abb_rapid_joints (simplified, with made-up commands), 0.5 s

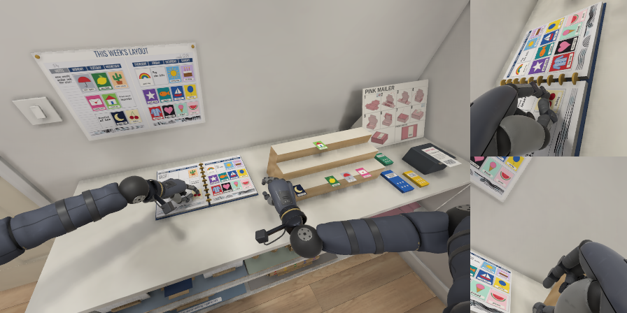R joints 53 57 -99 128 140 73 -69, 506 -174 101, 71 11 -69, 70 -1 72, 10, tips 15 29 125, 15 64 126, 7 44 74, -10 40 66, -21 40 59. L joints 64 46 -86 101 56 -41 21, 546 117 23, 3 -3 -100, -73 68 -4, 0, tips 33 -78 94, 29 -111 120, 6 -41 64, -10 -37 59, -22 -38 54. Torso joints 666. Base. Head -9 42. Camera 134 -13 604, 73 -11 -67, -15 -99 0
T_ROB_R: MoveAbsJ [53.1,57.4,-99.4,127.7,139.8,72.9,-68.8], v10, fine, tool0;
T_ROB_R: g_MoveTo 10.2;
T_ROB_R: Set_thumb [15.0,28.9,124.8];
T_ROB_R: Set_index [15.1,64.5,125.6];
T_ROB_R: Set_middle [6.5,43.7,73.8];
T_ROB_R: Set_ring [-9.7,40.1,65.9];
T_ROB_R: Set_little [-21.5,39.5,59.2];
T_ROB_L: MoveAbsJ [64.0,45.7,-86.3,100.9,55.6,-40.9,21.2], v10, fine, tool0;
T_ROB_L: g_MoveTo 0.0;
T_ROB_L: Set_thumb [32.7,-77.9,94.4];
T_ROB_L: Set_index [29.2,-111.4,120.5];
T_ROB_L: Set_middle [5.7,-40.6,64.0];
T_ROB_L: Set_ring [-9.7,-37.3,58.7];
T_ROB_L: Set_little [-22.2,-38.0,54.2];
Set_torso [666.4];
Set_base [0.0,0.0,0.0];
Set_head [-8.9,42.1];

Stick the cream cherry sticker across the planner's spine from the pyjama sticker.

T_ROB_R: MoveAbsJ [55.1,80.8,-100.0,126.8,129.9,50.4,-52.5], v300, fine, tool0;
T_ROB_R: Set_thumb [14.9,28.5,124.7];
T_ROB_R: Set_index [15.4,64.3,125.6];
T_ROB_R: Set_middle [6.5,43.8,74.0];
T_ROB_R: Set_ring [-9.7,40.2,65.7];
T_ROB_R: Set_little [-21.3,39.5,58.9];
T_ROB_L: MoveAbsJ [61.9,46.7,-86.8,102.3,52.6,-40.3,22.9], v50, fine, tool0;
T_ROB_L: Set_thumb [32.5,-77.7,94.7];
T_ROB_L: Set_index [28.4,-109.8,121.4];
T_ROB_L: Set_middle [5.7,-40.6,63.9];
T_ROB_L: Set_ring [-9.7,-37.3,58.6];
T_ROB_L: Set_little [-21.9,-37.5,54.8];
